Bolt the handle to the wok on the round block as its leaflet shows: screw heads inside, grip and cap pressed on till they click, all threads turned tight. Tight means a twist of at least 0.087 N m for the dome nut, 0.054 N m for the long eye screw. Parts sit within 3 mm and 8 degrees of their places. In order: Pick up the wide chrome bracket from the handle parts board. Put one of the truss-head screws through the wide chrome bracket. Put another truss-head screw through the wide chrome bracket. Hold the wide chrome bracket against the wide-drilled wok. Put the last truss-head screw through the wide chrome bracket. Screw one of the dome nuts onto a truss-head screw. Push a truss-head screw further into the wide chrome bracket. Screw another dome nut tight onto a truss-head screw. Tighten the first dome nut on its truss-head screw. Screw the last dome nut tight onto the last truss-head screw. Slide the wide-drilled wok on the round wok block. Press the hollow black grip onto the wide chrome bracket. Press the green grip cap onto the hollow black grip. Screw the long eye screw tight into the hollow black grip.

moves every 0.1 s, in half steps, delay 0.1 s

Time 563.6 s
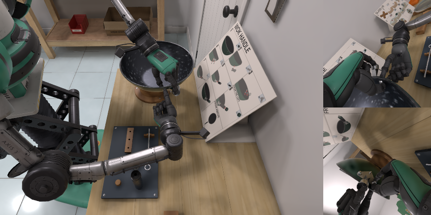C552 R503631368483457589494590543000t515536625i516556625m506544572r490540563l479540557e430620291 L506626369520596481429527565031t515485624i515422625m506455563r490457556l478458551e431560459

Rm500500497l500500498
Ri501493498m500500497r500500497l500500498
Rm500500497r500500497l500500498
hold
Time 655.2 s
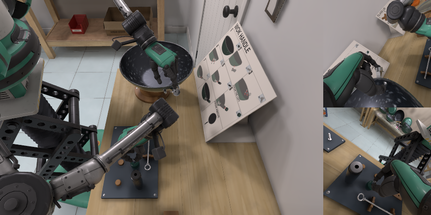C552 R476648313501599490400500494000t515536624i516556625m507545563r490543556l478542551e444586267 L504619370520596482428527564036t515489624i516418625m506457571r490459563l479461556e430557461

R500498504502512499500 L501498502499502498500t500511500i499488500r500500502
R501496506504522498500 L501500502499504498500t500512500i500488500r500500502l500500502
R500494509504532498500 L501500502497504499500r500500502l500500502
R499494512504538500500 L501500502497504499500i500497500
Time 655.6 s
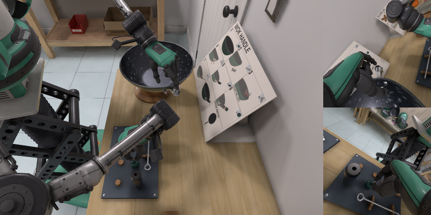C552 R476648314501600491400501505000t515536624i516556625m507545563r490543556l478542551e443586266 L504619370521596481430528565053t515499624i515406625m506457574r490459565l478461558e429557462

R500492513506540499500 L502500504497506499500
R502492513505540497500 L502500504497506499500
R499492512505540497500 L501500502496506497500
R499492512506540499500 L499500503498506496500
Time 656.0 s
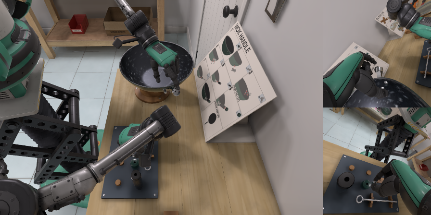C552 R476647317500600494406502533000t515536624i516556625m507545563r490543556l478542551e441584263 L505619370521595478433530567056t515502624i515405625m506457574r490459566l478461559e429556462

R499492512506540499500 L499500503499506498500
R499494512505540497500 L501500502497506499500
R499494512504540498500 L501502502497506499500
R502492513504540498500 L501502502497506499500e501492497
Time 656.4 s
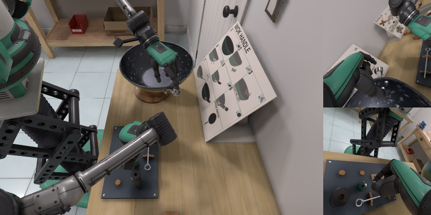C552 R476645320500600497419501559000t515536624i516556625m507545563r490543556l478542551e437580259 L505620371521595476436532570056t515502624i515405625m506457574r490459566l478461559e429555462

R502492514504540500500 L501500502497506499500e498492501
R502492517504540498500 L502498504496504497500e500496500
R502492517504540498500 L502500504496504497500
R502490519504540498500 L500500504496506497500
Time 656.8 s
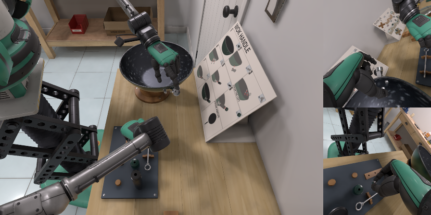C552 R476644323500600499439501579000t515536624i516556625m507545563r490543556l478542551e433576256 L505620371522594473439534571056t515502624i515405625m506457574r490459566l478461559e429554462

R505490520502540499500 L500500504497506499500
R505490520500540500500 L500500504499506498500
R506490522502540499500 L501500502499506498500
R505490520502540499500 L501502502497506499500
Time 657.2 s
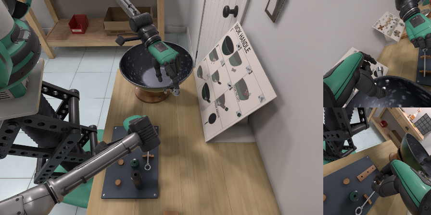C552 R477642327500600499464501593000t515536624i516556625m507545563r490543556l478542551e430571253 L505620372521593471443536574056t515502624i515405625m506457574r490459566l478461559e428558464

R503490521502540499500 L501500502497506499500
R503490521500540500500 L502500504496504497500
R506490522500540500500 L502500504496504497500
R506490522501540502500 L500502504497506499500
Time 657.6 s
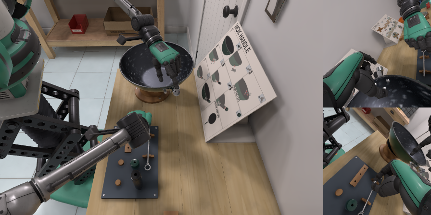C552 R478640331500600500492500600000t515536624i516556625m507545563r490543556l478542551e428566252 L506620372521592468446539575056t515502624i515405625m506457574r490459566l478461559e427564465

R506490522501540502500 L500502504497506499500
R506490522501538506500 L502500504496506497500
R510490522500536513500
R513490523499532521500 L501500502499506498500
